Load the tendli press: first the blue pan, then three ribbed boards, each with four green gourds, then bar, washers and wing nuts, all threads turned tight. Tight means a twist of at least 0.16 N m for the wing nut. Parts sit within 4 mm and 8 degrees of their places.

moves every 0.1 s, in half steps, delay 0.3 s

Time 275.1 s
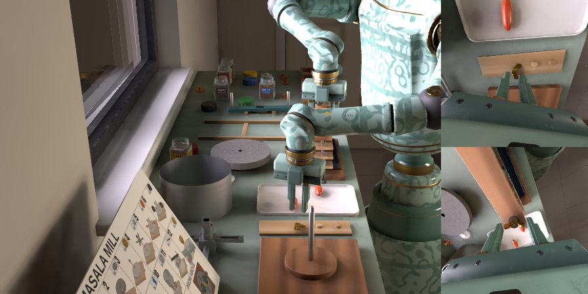C523 R564654635499600498597500474050e543581702 L539678564500600500592500462020e611613556

R502500501499392502500
R500500500499392502500
R500500500500392500500e499546502
R502500501500392500500
R502500501497392501500
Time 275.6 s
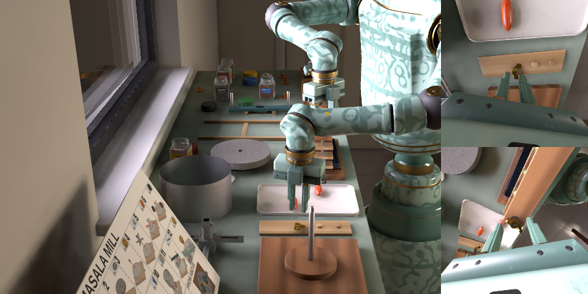C523 R564654635500600498576501565050e541591704 L539678564500600500592500462020e611613556

R502498501497392501500
R501498503499392502500
R499500502499390502500
R499500502499390502500
R502500501499392502500e510538495
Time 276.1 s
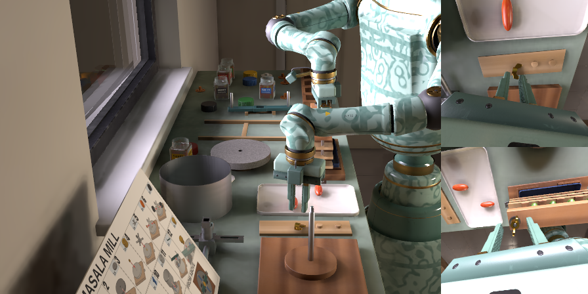C523 R564654635502600499498501600050e541601704 L539678564500600500592500462020e611613556

R502500501498392499500
R502500501498416499500
R499500502499458502500
hold
hold
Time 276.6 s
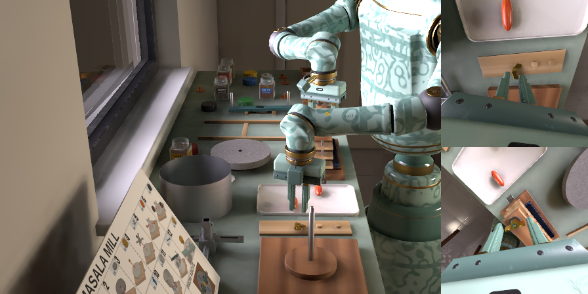C523 R564654635502600501411502546050e544611703 L539678564500600500592500462020e611613556

R502498501500500500500
hold
R500498500500500500483
hold
hold
hold
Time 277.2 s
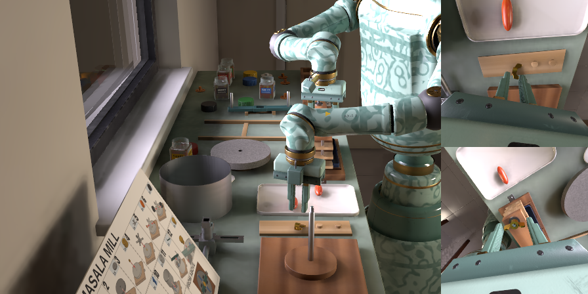C523 R564654635501600501407501536050e544612703 L539678564500600500592500462020e611613556

R500500500500524500500
R500500500500566500491
R500500500501598498500e492474505
R500500500501610498500
R500500500501612498500
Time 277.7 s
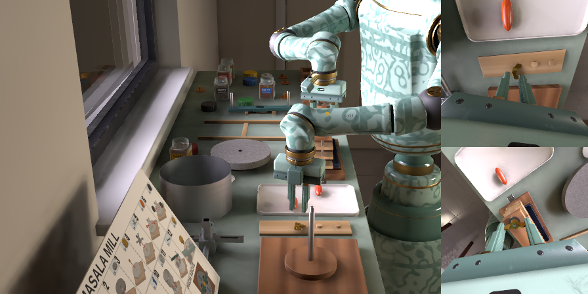C523 R564654635501600501412501547041e544611703 L539678564500600500592500462020e611613556

R500500500503612499500
R501500498503610499500e493464502
R501500498502610501500
R501498498502610501500
R501498498501610498500e498466499
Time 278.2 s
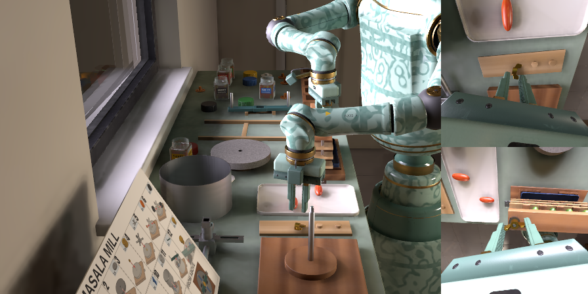C523 R564654635502600499491501600041e542603704 L539678564500600500592500462020e611613556

R501498498501610498500
R501498498501610498500
R501498498503612499500
R501498498503612499500
R501498498501610498500
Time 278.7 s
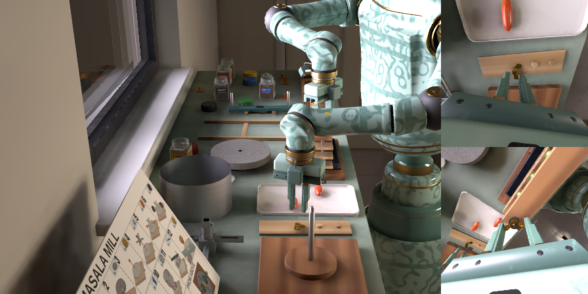C523 R564655635501600497578501562041e541593705 L539678564500600500592500462020e611613556

R501498498501610498500
R501498498501588498500e507476492
R501498498500544500500
R501498498498512499510
R501498498498500499509
